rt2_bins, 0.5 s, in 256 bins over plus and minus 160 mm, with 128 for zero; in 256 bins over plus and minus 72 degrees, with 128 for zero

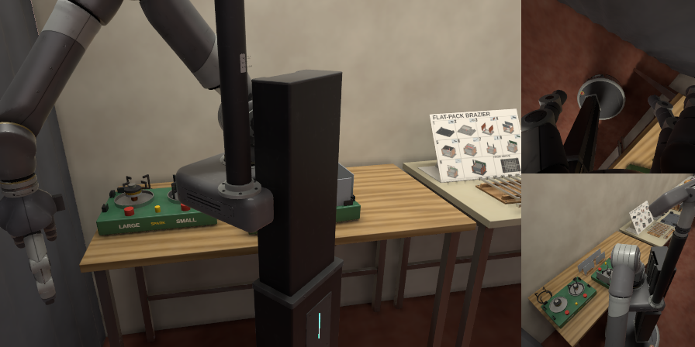R 197 477 202, 0 0 -100, 96 -27 0, 146, tips 0 -86 176, 30 125 156, 0 83 178, -30 123 158. Base. Camera -588 674 656, 63 -69 -36, -75 -66 -3

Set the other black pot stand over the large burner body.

0 183 77 142 128 128 133 11 128 128 128 128 128 128 128 128 128 128 128 128 128 128 128
